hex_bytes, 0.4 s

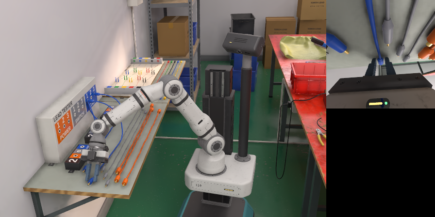R -353 881 1278, -15 76 -63, 97 0 -23, 25. Base. Camera 897, -2 41 91, 100 5 0

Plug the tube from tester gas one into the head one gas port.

7EE7FF7EC8037F77FEFF7800800800
